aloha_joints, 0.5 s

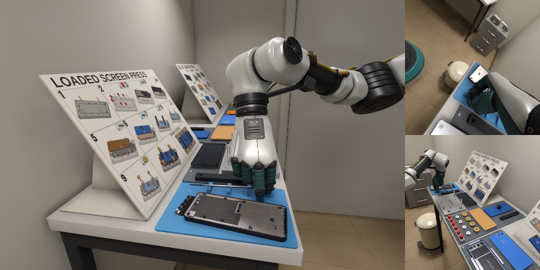R joints 26 56 86 76 -93 -45, 446 -497 14, -18 -11 -98, 66 72 -21, 0, tips 15 41 124, 23 52 126, 6 53 125, -10 41 59, -21 41 53. Torso joints 273. Base. Camera 731 -255 240, -51 -80 -31, -83 55 -6
[0.448, 0.978, 1.500, 1.323, -1.629, -0.793, 0.00, 0.015, 0.041, 0.124, 0.023, 0.052, 0.126, 0.006, 0.053, 0.125, -0.010, 0.041, 0.059, -0.021, 0.041, 0.053, 0.273, 0.000, 0.000, 0.000]

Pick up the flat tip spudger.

[0.422, 1.018, 1.565, 1.306, -1.564, -0.750, 0.00, 0.017, 0.057, 0.117, 0.021, 0.044, 0.123, 0.005, 0.046, 0.121, -0.011, 0.043, 0.056, -0.021, 0.042, 0.051, 0.273, 0.000, 0.000, 0.000]
